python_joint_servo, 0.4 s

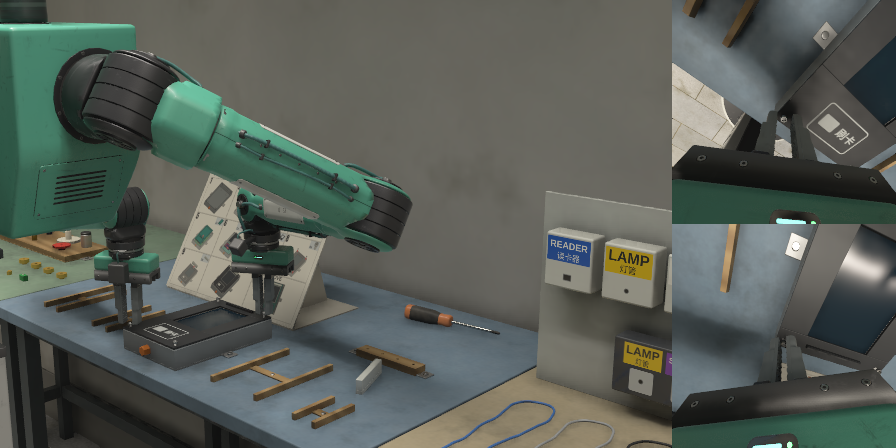R joints 59 27 -89 105 -120 85 49, 473 -59 62, 0 0 -100, -50 87 0, 7. L joints 35 32 -86 133 38 -101 124, 263 81 63, 0 1 -100, 50 -87 0, 17. Torso joints 784. Base. Camera -654 -1344 638, 70 68 -23, 70 -72 0
right.servo_j([1.035, 0.478, -1.558, 1.838, -2.099, 1.475, 0.863])
right.gripper.move(0.007)
left.servo_j([0.612, 0.560, -1.498, 2.323, 0.659, -1.766, 2.162])
left.gripper.move(0.017)
torso.move(0.784)
base.move(0.000, 0.000, 0.000)

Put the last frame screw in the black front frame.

right.servo_j([0.898, 0.469, -1.395, 1.840, -2.189, 1.581, 1.725])
right.gripper.move(0.000)
left.servo_j([0.605, 0.563, -1.504, 2.312, 0.648, -1.751, 2.156])
